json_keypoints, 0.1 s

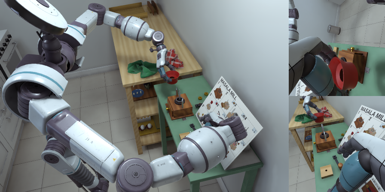R 676 -87 192, -54 19 -82, 34 94 0, 119, tips 21 -14 152, 30 130 154, 6 130 154. L 561 417 181, 57 -22 -79, 37 93 0, 86, tips 22 -5 154, 33 -109 155, 9 -114 154. Base. Camera 516 -917 1111, -8 77 -63, 99 2 -11
{"right": {"points": [740.3, -110.3, 290.1, 652.4, -152.7, 191.6, 699.3, -21.9, 191.5], "thumb": [21.3, -13.7, 151.9], "index": [29.9, 129.7, 153.6], "middle": [5.8, 130.3, 154.5]}, "left": {"points": [493.4, 443.5, 276.3, 580.9, 466.3, 181.2, 542.1, 367.8, 180.8], "thumb": [22.2, -5.4, 153.7], "index": [33.3, -108.9, 155.1], "middle": [9.0, -114.4, 154.4]}, "base": [0.0, 0.0, 0.000]}

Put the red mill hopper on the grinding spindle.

{"right": {"points": [740.3, -110.6, 290.3, 652.4, -152.9, 191.7, 699.3, -22.1, 191.7], "thumb": [21.2, -13.5, 151.9], "index": [30.0, 129.5, 153.6], "middle": [5.7, 130.2, 154.5]}, "left": {"points": [510.5, 417.4, 314.4, 596.1, 418.4, 218.8, 548.8, 340.8, 218.9], "thumb": [22.1, -31.6, 152.7], "index": [32.3, -98.9, 155.2], "middle": [8.9, -96.9, 153.4]}, "base": [0.1, 0.1, 0.000]}
